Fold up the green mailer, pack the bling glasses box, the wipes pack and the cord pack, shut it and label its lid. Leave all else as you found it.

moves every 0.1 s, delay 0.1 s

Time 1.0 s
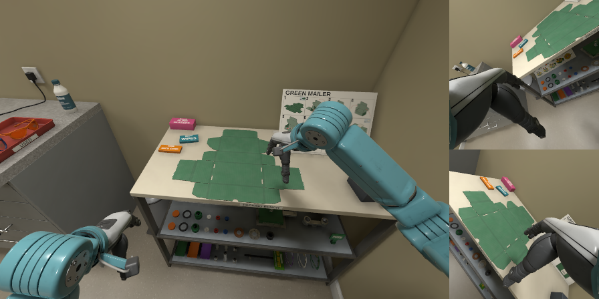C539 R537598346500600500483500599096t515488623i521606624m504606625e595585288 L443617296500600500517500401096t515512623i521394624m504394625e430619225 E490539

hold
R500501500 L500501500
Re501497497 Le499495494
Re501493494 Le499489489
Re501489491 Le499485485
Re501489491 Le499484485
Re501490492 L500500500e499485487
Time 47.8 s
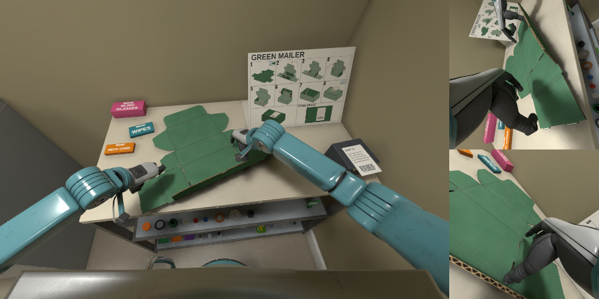C554 R517646349499600500457500590067t515492624i515602625m506544574e579594276 L436640318474595518437498422039t515490616i515417616m506456574e385592237 E500554

R541497518500485498500 L493490530497482497500i500499500
R539498518500482499500t500501500 L493490530497482498500
R533506515500481500500 L493490530496482498500
R523520511500481501500 L494490530496481498500
R512528506500486500500 L493490530497481498500
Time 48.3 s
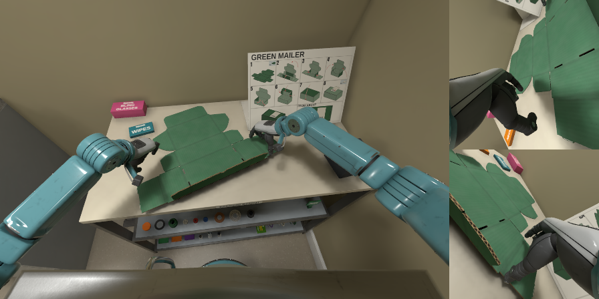C554 R535649358500600500431500573063t515494624i515600625m506544574e587586281 L433635333475597503466494406039t515490615i515416616m506456574e396597250 E500554

R504525502500493500500 L493491531497481498500
R500517500 L494493530496482497500
L496496529497483497500
L497501530497484498500
Rt500503501i500502500 L498504530497484498500
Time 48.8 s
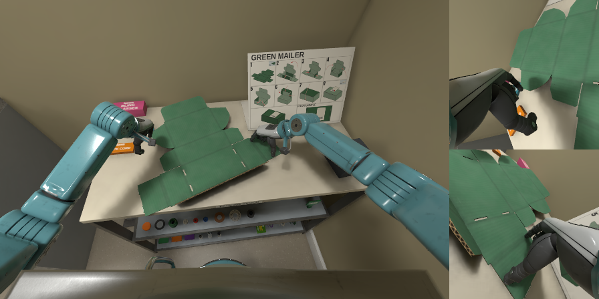C554 R536654360499600501427499568065t515491624i515598626m506544574e584587282 L430632348482598489498488401039t515490615i515416616m506456574e407597266 E500554

L499505529497484498500
Ri500503499 L499506528497484498500
R501510497t500505501i500501499 L500507528497484498500
Rt500513503i500492502m500500498 L500507528497484498500
Rt500522503i500483503m500500497 L499507527497484498500
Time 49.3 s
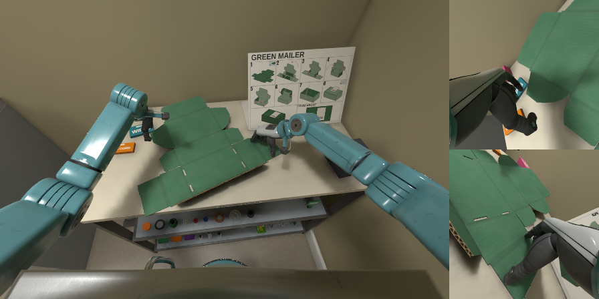C554 R536654360499600501427499569064t515491624i515598626m506544574e584587282 L430635362491597478526482405039t515490615i515416616m506456574e420591280 E500554

Rt500527503i501478503m500500497 L499507528497484498500
Rt500529502i501476502m500500497 L500506522498488499500
Rt501525501m500500497
Rt501520501i501486501m500500497 L500502503
Rt501514500i501491500m500500497
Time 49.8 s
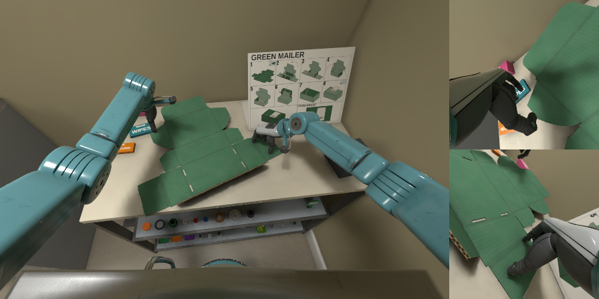C554 R536653360499600501427499569041t515508627i515583629m506544569e584586283 L430637370496597474541478411039t515490615i515416616m506456574e428583290 E500554

Rt501506500i501498500m500500497
Rt500503500i500502500m500500497
Rt500501500i500506499m500500497
Rt500499500i500508499m500500497
Rt500497500i500509499m500501498 L500502502
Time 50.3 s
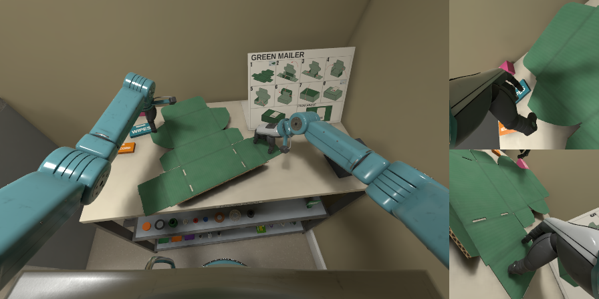C554 R536653360500600500427500569039t515508627i515580629m506544564e584586283 L430637370496597475541478411039t515490615i515416616m506456574e428583289 E500554

Rt500496500i500510499
Rt500496500i500511499m500501499
hold
Rt501500500i500501500 L500502501500499500500
Rt501504500i500495500 L500512498501497500500
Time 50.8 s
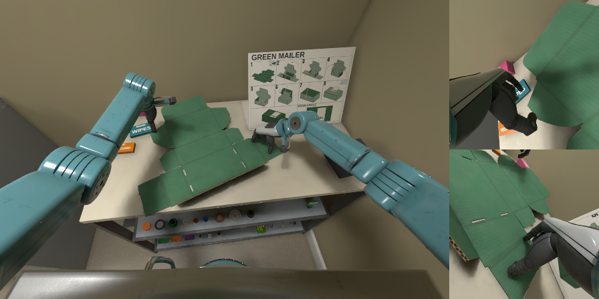C554 R536653360500600500427500569046t514506627i515589628m506545563e583586283 L430638370496597475541478411039t515490615i515416616m506456574e428583289 E500554

Rt501506500i500493500 L500523496502496501500
Rt501505500 L500524497
Rt501501500i500497500 L501518499
Rt501497500i500501500 L503511497
Rt501495500i500503500 L505506492
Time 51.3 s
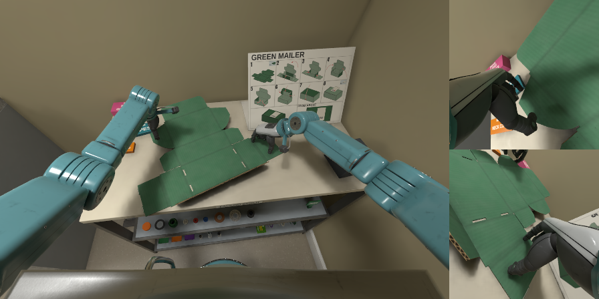C554 R536653360500600500427500568046t514507626i515589627m506545563e583586283 L431647368496597476544480413039t515490615i515416616m506456574e429586287 E500554

Rt501493499i500505499m500499501 L506503489
Rt501491499i500506499m500499503 L507501489501499501500
Rm500499504 L506492490507499504500
Rt500491499i500506499m500499504 L506481490512500506500
Rm500500503 L508471486512500506500
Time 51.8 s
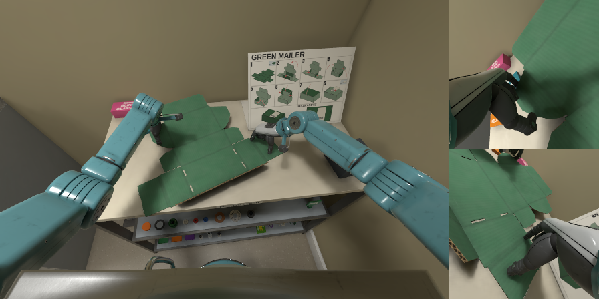C554 R536653360500600499427501569051t514504627i515596627m506544566e583586283 L433644363492599486546491412039t515490615i515416616m506456574e426595278 E500554

Rt501496499i500498500m500500502 L510466483508500505500t500503504i500498504e487510483
Rt501505500i500491501 L511467482504500502500i500497504
Rt501515501i501483502m500500498 L511469481i500498504
Rt501514501i501484502m500500497 L512473479500500498500t501503505i501497506
Rt501509501i501490502 L513475477501500498500t501502504
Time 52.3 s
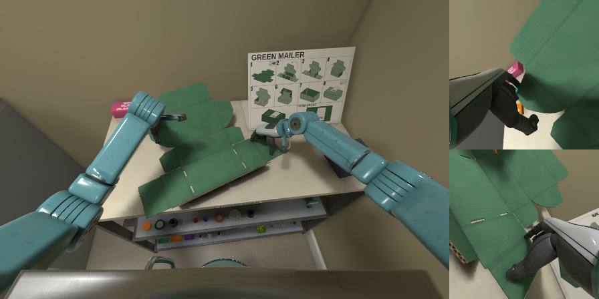C554 R536653360500600500427500569052t514501626i515593627m506544566e584586283 L438627353489599495546500411046t515493620i515410622m506456574e421599272 E500554

Rt501503500i501497500m500500497 L514479476501500498500t500503504i501497504
Rt501500500i500501500m500501498 L514481475500500497500i501501503
Rt501498500i500503500m500501499 L515484474500501497500t502506502i501499502
Rt501497500i500504500m500500501 L514487474500503498500t502506501i501501501
Rt501497500i500505499m500499503 L511491477500508498500t500505500
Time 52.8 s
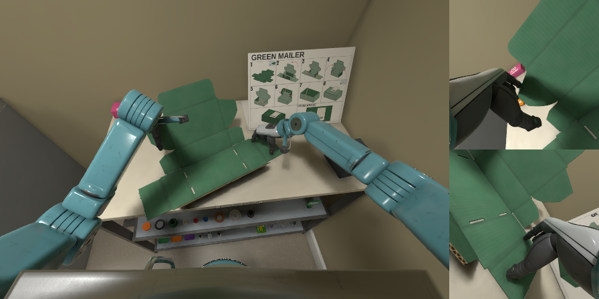C554 R536653360500600500427500568054t514500626i515592627m506545564e584586283 L445617339493600497545501411057t517500624i515401626m506456574e421602266 E500554

Rt502499500i500502499m500499504 L508494481500513498500
Rt502504500i500497500 L506498483500515499500i501500500
Rt502509501i500492501m500501499 L505499484500516499500i501500499
Rt502506501i500495501m500500497 L504501484500516499500t499500500i501500498e481500485
Rt502503500i500498500m500500497 L504502484500517499500
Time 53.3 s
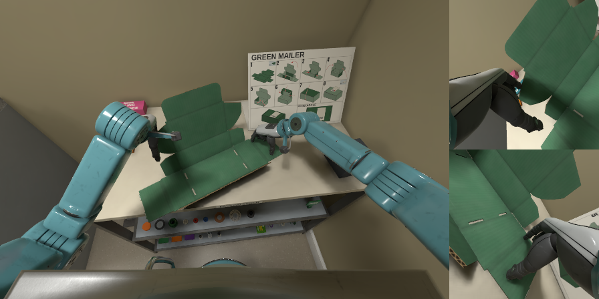C554 R536653360500600500427500568054t513500626i515593627m506544566e584586283 L448613330495600501521502402058t516502624i515403626m506456574e413603259 E500554

Rt502500500i500501500m500500498 L505503485500517498500i502502497
Rt502499500i500502500m500501500 L505502485500516498500
Rt502498500i500503499m500500502 L504502486500516498500i501502500
Rt502497500i500504499m500500503 L503502487500516498500
Rt501499500i500502499m500499504 L503503487500516499500
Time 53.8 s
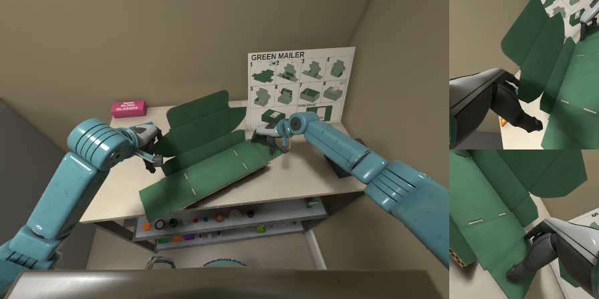C554 R536654360500600500427500568055t514499625i515593627m506544566e583586283 L450614321499600503492503400058t515502624i516403624m506456574e404603250 E500554

Rt501504501i500498500m500500502 L503504487501516499500i500502501
Rt501509501i500493501m500500499 L504505487501516499500i500502502
Rt502512501i501491501m500500497 L503506488501515499500
Rt502514501i501490501m500500497 L504506489500515500500
Rm500500497 L503506489500515500500
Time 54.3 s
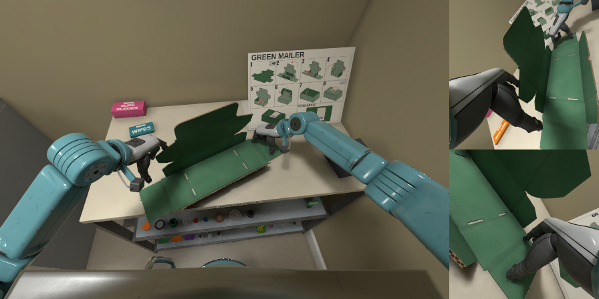C554 R536653360500600500427500568050t514500626i516588628m506544566e583586283 L451616314502600505465505407057t515502624i515404625m506456574e396599242 E500554

Rt502511501i500494500m500501498 L503507490501516499500
Rt501508501i500498500m500501498 L503508490501516499500
Rt501506501i500501500 L504508491500515499500
Rt501504501i500503500 L504509491500515500500
Ri500503499 L505512489501513499500
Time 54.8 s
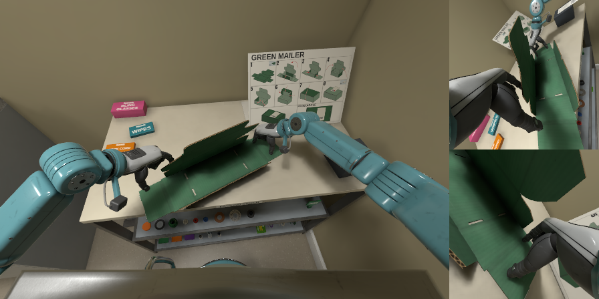C554 R536653360499600501427499568048t514503626i516586628m506545563e584586283 L453620309504600506440507420057t515502624i515405625m506456574e388594238 E500554

Ri500501499 L507515486501511499500
Rt501507501i500498500 L510520482501506499500
Rt501504500i500501500 L511522480501502499500
Rt502500500i500504500 L508515486
Rt502498499i500506499 L503506496
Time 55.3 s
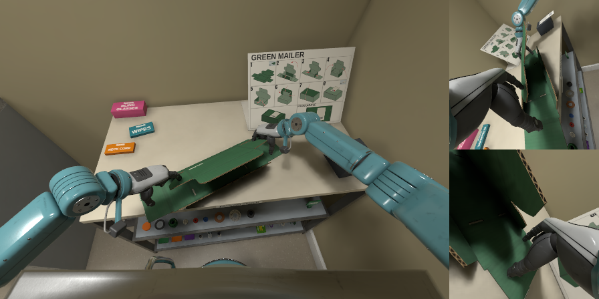C554 R536653360499600501427499568048t514503626i515587628m506545563e584586283 L457629300507599508432510427057t515502624i515405625m506456574e387594229 E500554

Rt502496499i500507498m500500501
Rt501495499i499508498m500499503 Li500500501
Rt501494499i499509498m500499504 L499499504
Rt501495499i500505499m500499505 L493487516499500501500
Rt501495500m500500504 L487475528498498502500
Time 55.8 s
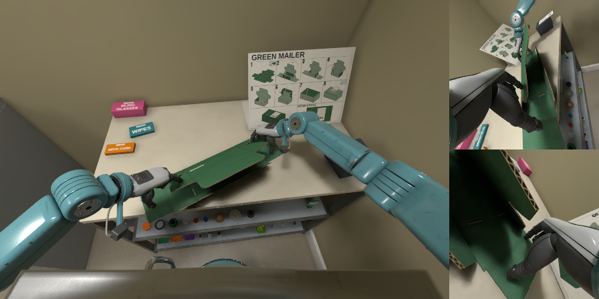C554 R536653360500600500427500568053t514501625i515595626m506544567e583586283 L456627302506600507433510427057t515502624i515404626m506456574e387594231 E500554

Ri500503500m500500503 L488476527498491502500i500500499
Rt501494499i500503500m500500503 L494484518498485501500
L497489513499481501500
Rt501500500i500498501 L497491514499480501500
Rt502505501i501493501m500500499 L497493514499481501500
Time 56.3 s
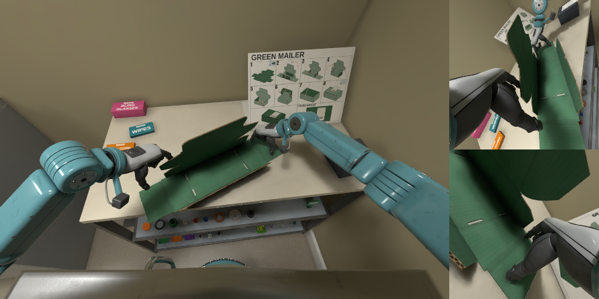C554 R536654360500600500427500569058t514497625i515598626m506544571e583586283 L452618312503600505454506411057t515502624i515404625m506456574e392597240 E500554

Rt502510502i501489502m500500497 L497493515499481501500i501500500
Rt502508501i501490501 L497494516499481501500
Rt501505501i500495501m500500497 L497495517498481501500
Rt501502500i500497500m500500497 L497496518498481501500
Rt501501500i500499500m500500497 L497497519499481502500
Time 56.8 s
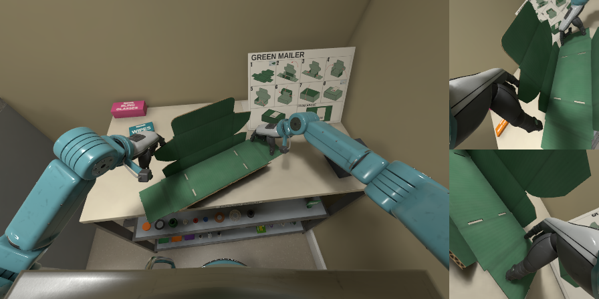C554 R536654360500600500427500568057t514498625i515596626m506544567e583586283 L450614320500600503487503401057t515502624i516404625m506456574e402602249 E500554

Rt501500500i500501500m500500499 L497498520499481502500i499500500
Rt501499500m500500501 L497499520499481502500
Rt501498500i500502500m500500503 L497501521499481502500
Rm500500503 L497503521498481503500i500501500
Rm500500503 L497504522498481503500
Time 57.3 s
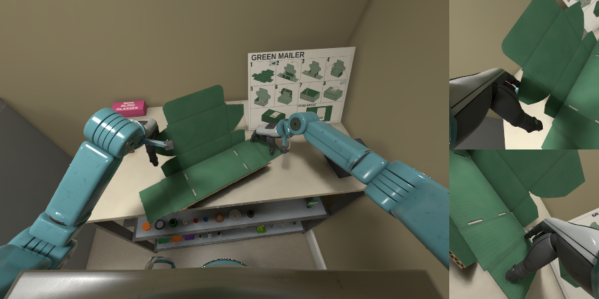C554 R536654360500600500427500569057t514498625i515596626m506544568e583586283 L448614330496600500522501403057t515502624i515404625m506456574e414603259 E500554

Rt501501500i500498500 L496505523498481502500t500497500i500503500
Rt501506501i500493501m500500499 L494508525499484502500t500493501i500506501
Rt502513502i501487502m500500497 L489510523499488502500t501487501i501512501m500500497
Rt502510501i501489502 L475506510t500499500i501500500m500500501
R503509495t502508501i501492501m500500498 L464501494500499501500t500506499i500493499m500500501
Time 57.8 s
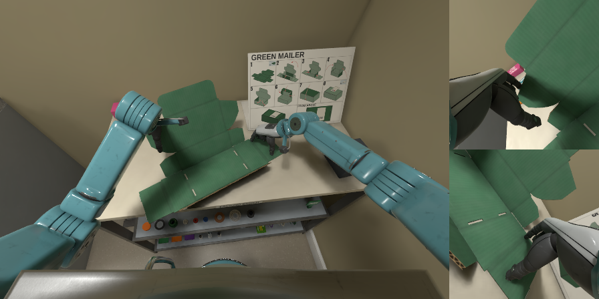C554 R536654360500600500427500568056t514498626i515595627m506544567e583586283 L442618340493600496546499411044t516493625i516413626m506456573e419601266 E500554

R502494495t501504501i500497501m500500501 L472505479501507502500t500514499i500486499
R499478495500501500500t501498500i500502500m500500505 L489512471501515504500t500516498i500486498
R487476493501507500500t500491498i500508498m500500506 L498514468501519505500t500511499
R474488487500514500500t500491498i500508498m500500506 L499515468501519504500e470498463
R466498484500518500500 L498516469501518504500e469494463
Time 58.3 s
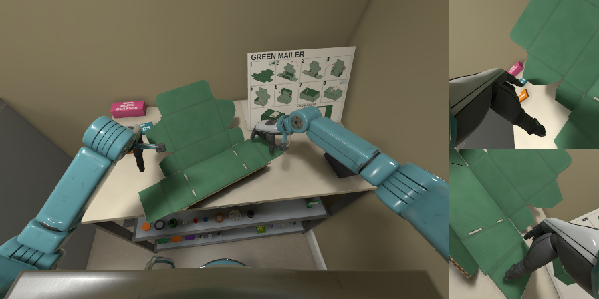C554 R531647356500600500434500575060t515495625i515597626m506543573e587587280 L434623326486599500523503403072t515512623i516395624m506456574e403603249 E500554

R464499485500518500500t500499500i500503499 L498516469501518504500
R463499484500515501500t500504501i500498501m500500499 L499516470501519504500
R460498481499512503500t500516503i500487503m500500497 L499516470501519504500
R457498478498507504500t500503501i500497501m499500500 L499515471501518504500
R454498477497502504500t500512502i500488502m500500499 L500515473501518504500
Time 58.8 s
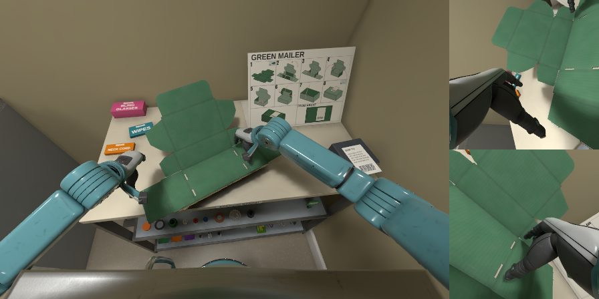C554 R510646346497600499454500589050t515502627i515591628m506543573e577595276 L433631310480598508489506401072t515512623i516395624m506456574e389595230 E500554

R453498476497500504500t501523500i501477500m500500497 L503514475501519504500
R454500477498500505500t501536498i502464498e477507498 L506514476501519504500
R463514481498500505500t501529496i502471496m500500497e480508495 L508514477501518504500
R475527486498499505500t500472497i499530497m500499503 L510513479501518504500
R487528493498499503500t499462499i498540499 L512513480501519504500
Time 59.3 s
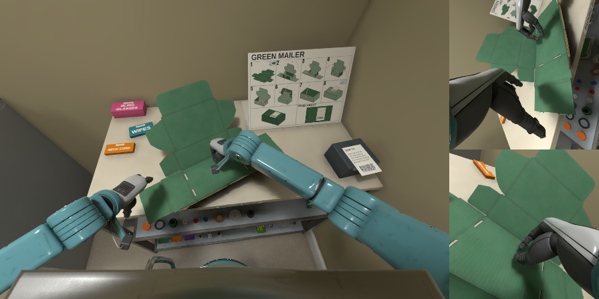C554 R490650335489599494454500589011t516528626i516565627m506543570e565599274 L436638298477596518456506411072t515512623i516395624m506456574e380586221 E500554

R496521498499500501500 L512513481501519504500
R500513499t500485498m500501502 L511512482501518504500
Rt500491498i500508498 L511511484501517504500
Rt501491498i501509498 L511512485501517504500
Rt501492498i501511498 L512512487501517504500
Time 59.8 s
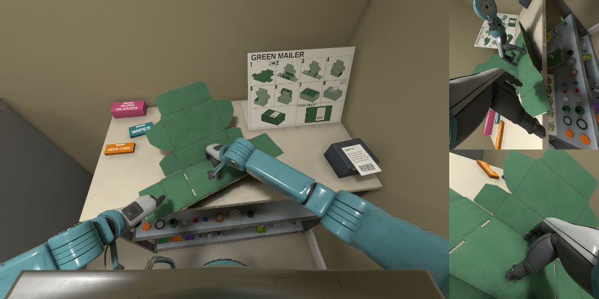C554 R487653336487599494454499589058t515495624i515593626m506543574e563600273 L442644289477593528428504430072t515512623i516395624m506456574e377582220 E500554

Rt501495499i501511498 L515511490500516504500
Rt500496499i501511498 L517511496500516504500
Ri501511497 L520510504501517503500
Rt500499500 L520508510501516503500
Ri500510497 L514504509501510502500
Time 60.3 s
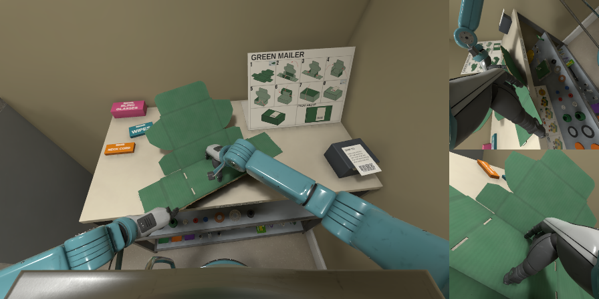C554 R488654336487599494454499589066t514491623i515600625m506544574e564600274 L451649288480591536411499455069t515512623i516401626m506456574e379585226 E500554

Rt501501500 Li500492497
R502509498t503501500 Li499489496
Rt503502500i500505498 Li499487496
Rt504502501 Li499485495
Rt504503501i500503498 Li499485494
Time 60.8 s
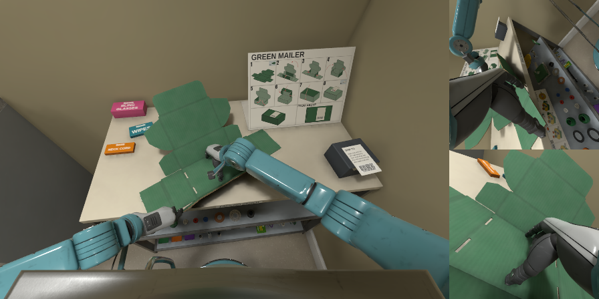C554 R488654336488599493454500589067t513491623i515602624m506544574e563600274 L453649289481591537409498458071t515512623i516397625m506456574e379586228 E500554

Rt505504501i501503499 L502499502i499489495
Rt505504502i500502500 L502501500499499500500
R502510498t505505502i500501500 L508509500499494499500
R502512499t506505502 L514515500498490499500
Rt506506502i500501500 L511512500498492500500i502496498
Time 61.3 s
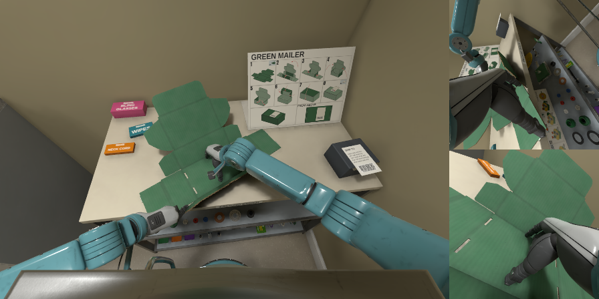C554 R488654336487599494453500588067t513491624i516601625m506544574e563600274 L456652289479591535413499451073t515512623i512392622m506456574e384591226 E500554

R502513499t507508502 L503505502499497500500
Ri499501500 L496501506498500500500i505496499
Rt503509502i499495501 L492499510497500499500i505497499
Rt503518503i500484502m500500497 L492497513497500499500
Rt502530504i500473502 L493495515496500499500i501501500
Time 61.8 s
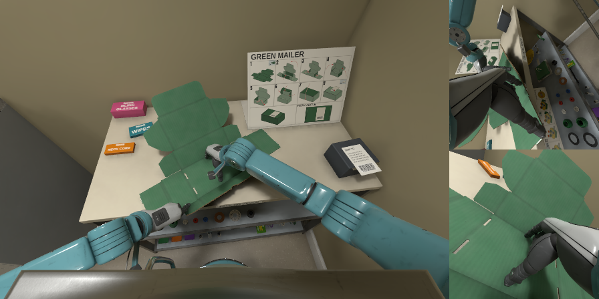C554 R488654336487599494453499588066t513490623i516599626m506544574e563600274 L455652292479593531414499448073t515512623i517392623m506456574e384591228 E500554

Rt503533504i501470502m500500497 L496494521495499498500i499501500
Rt502527503i501476501m500500497 L499493525494497496500i499501500
Rt502519501i501486500m500500497 L503494523491495494500
Rt501513501i500492500m500500497 L506495518489492492500i499497499
Rt501509500i500498500m500500497 L508497515488491491500
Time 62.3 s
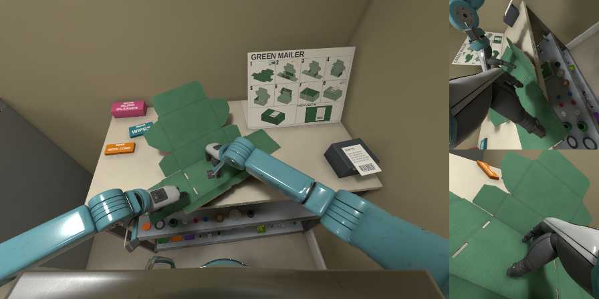C554 R487653336487599494454499589045t514504626i516583628m506544568e563599274 L455649302486597517418498442070t515512623i516398625m506456574e384591239 E500554

Rt502504500i500503500m500500497 L510498513488491491500
Rt502500500i500506500m500500497 L512498512488491490500
Rt502498499i500508499m500500497 L514499511488491490500
Rt501496500i499510499m500501499 L514501509489490490500
Rt501495499i499511498m500501501 L515502507489490489500
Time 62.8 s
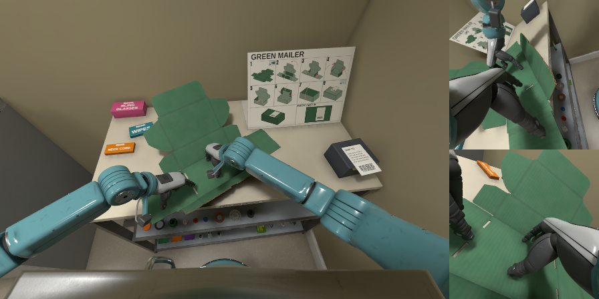C554 R487653336487599494454499589047t514504626i515587627m506544564e563600274 L463648307502600495429498430072t515512623i515394624m506456574e390594245 E500554

Rt501494500i500509499m500500503 L516502505490491489500
Rt501495499m500499504 L517502502491491489500
R505516495t501494499i500504499m500499504 L520505499493493491500
Rt501496499i500500499 L523507496495495494500
Rt501497500i500498500m500500501 L520506494
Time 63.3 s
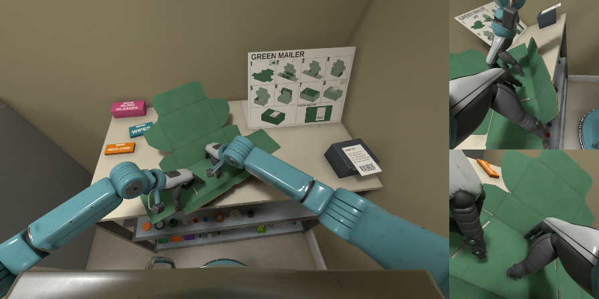C554 R487653336488599492454501589052t514502625i515596626m506543569e562599274 L473650306521596482439498421072t515512623i515394624m506456574e397599246 E500554

Rt501496500i500499501 L512504495
Ri500500501 L496499501
Rt501495499i500501500 L483495506
Rt501496499i500500499m500500501 L477494507503503504500
Rt501502500i500494500 L478496504507507509500
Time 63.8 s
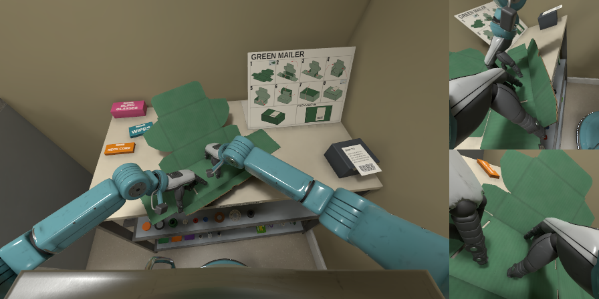C554 R487653336488599493454501589052t514502625i515594627m506543570e562599274 L470649307519597483438498421072t515512623i515394624m506456574e394598246 E500554

Rt502510501i501487501m500500498 L480497500510510512500
Rt502511501i501488501m500500497 L482498497511510512500
Rt502508501i500494500m500500497 L483499495512510512500
Rm500500497 L484501494511509511500
Rt502506501i500500499m500500497 L485502494
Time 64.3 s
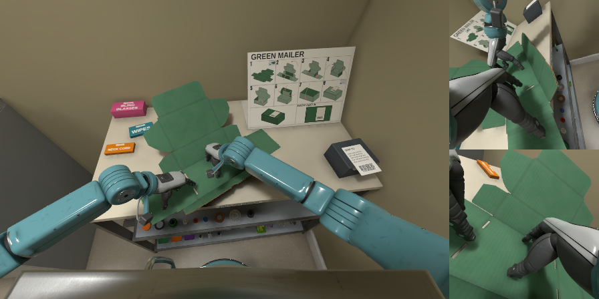C554 R487653336487599493454500589046t514503626i516584628m506543567e563599274 L460648306497600501426498433072t515512623i515394624m506456574e388593244 E500554

Ri500500499 L487503495499499501500
Ri500500499m500501498 L487504498494493496500
Rt502510500i500496499 L487505500490489493500
Rt502512500i500494499 L487504501488488492500
Rt502513500i500493499m500501499 L486502502487487492500
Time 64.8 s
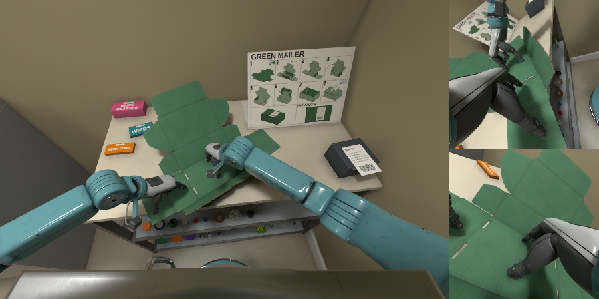C554 R487653336487599493454500589046t514503625i516584629m506544564e563599274 L453650303504599490434495425072t515512623i515394624m506456574e384589241 E500554

Rt502511501i500496499 L486501502487487492500
Rt502507501i500500499 L487501502488487492500
Rt502504501i500505499 L486500503488488492500
Rt502502501i500506499 L486500504488488492500
L486499504488488492500
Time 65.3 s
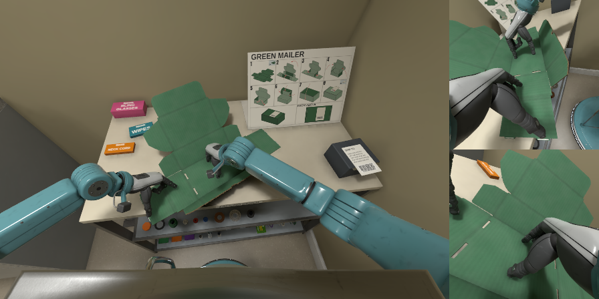C554 R487653336487599494454500589046t514503626i516583629m506545563e563599274 L447650304523593472452486414072t515512623i515394624m506456574e381586241 E500554

Rt502505501i500503499 L487499504488487492500
Rt502511500i500496499 L487499505487487492500
Rt502516500i500492499 L487500507487488492500
Rt502517500i500490499 L488499510488488492500
Rt502516501i500492499 L490499512488487492500
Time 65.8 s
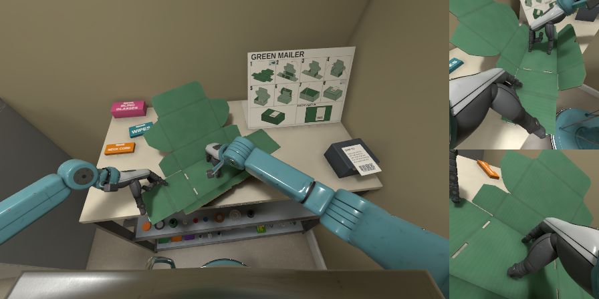C554 R487653336487599494454500589044t513503626i515580629m506545563e563599274 L441648306544580460469471409072t515512623i515394624m506456574e380585242 E500554

Rt502513501i500497499 L491500514488487492500
Rt502511501i500500499 L492501515488488492500
Rt502512501i500500499 L492501516488488492500
Rt502513500i500498499 L492500516488487492500
Rt502514500i500497499 L492500516488487492500
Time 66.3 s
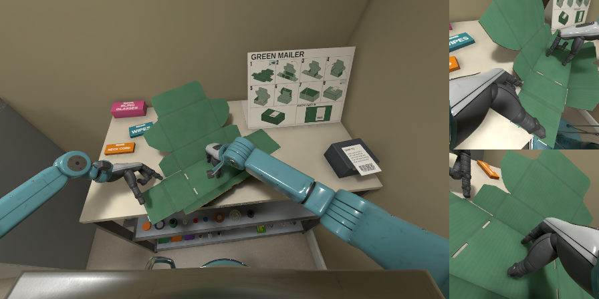C554 R487653336487599494454500589043t513504626i515578629m506545563e563599274 L437647313565562456484455412072t515512623i515394624m506456574e383587246 E500554

Rt502515500i500496499 L495501517489488492500
Ri500497499 L508501519492492495500
Rt502512501i500500499 L521502519496496498500
Rt502510501i500502499 L520500508500500499500
Rt502509501i500503499 L511499496503502500500
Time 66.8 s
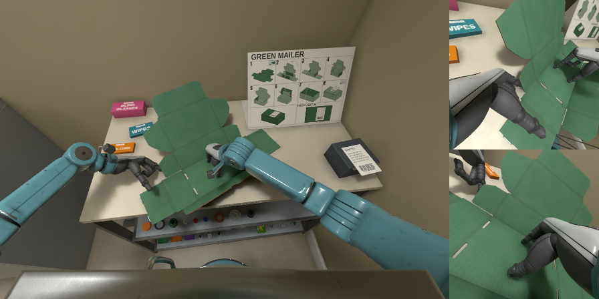C554 R487653336487599494454499589043t514504626i516578629m506545563e563600274 L442647320575552458490446416072t515512623i515394624m506456574e388591252 E500554

Ri500504499 L505498490508506501500
Rt502512501i500500499 L503498491512510501500
Rt502513501i500499499 L503498493514512502500
Ri500498499 L504498495514512503500e495496495
Rt502515500i500497499 L505498497514512504500
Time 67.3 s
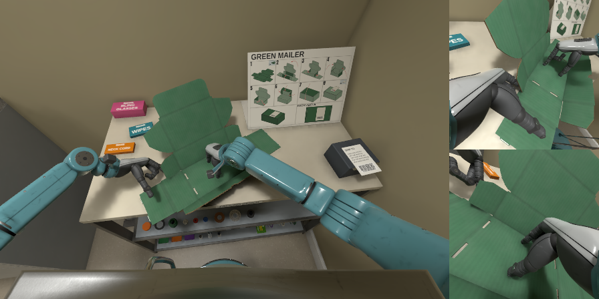C554 R487653336487599494454500589043t513504626i515578629m506545563e563600274 L444646316566563458477463410073t515512623i515394623m506456574e386590247 E500554

Rt502517500i501495499 L505498498514512504500
Rt502518500i501494499 L505498498513511505500i501501500
Rt502517500i501495499 L505498499513511505500i502501500
Rt502516500i500496499 L504499500513512506500
Rt502514500i500499499 L504500500513512506500
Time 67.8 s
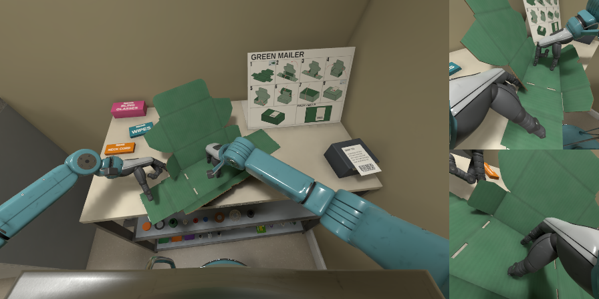C554 R487653336487599494454500589039t513506626i516576629m506545563e563599274 L446645315551578463461483410072t515512623i515395623m506456574e385589246 E500554

Rt502510501i500502499 L504499502513512506500i502500501
Rt502505501i500506499 L504499502512513506500
Rt502499500i500510498 L504499503512513506500
Rt502498500i500511499 L504499504511513507500
Rt502502500i500506499 L507498505511512509500
